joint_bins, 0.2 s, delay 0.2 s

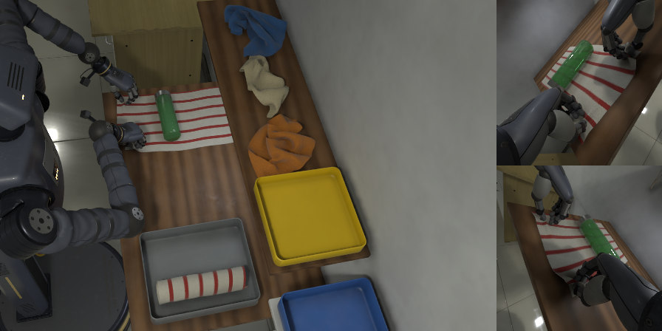R joints 44 -14 -94 87 9 -78 67, 328 257 873, 3 2 -100, 81 58 4, 1, tips 16 43 121, 21 58 123, 4 61 124, -12 59 122, -27 61 109. L joints 85 103 -130 111 102 -11 -37, 332 448 873, 4 -2 -100, -91 41 -4, 9, tips 16 -38 122, 21 -60 124, 4 -63 124, -12 -59 122, -27 -61 109. Torso joints 780. Base. Camera 297 -816 2424, 23 50 -84, 97 -23 12

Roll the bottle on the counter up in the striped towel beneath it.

128 128 128 127 128 129 128 0 128 129 128 128 127 128 128 127 128 128 127 128 128 128 128 128 128 128 128 128 128 128 0 128 124 127 128 131 127 128 130 128 128 129 128 128 129 128 128 128 128 128
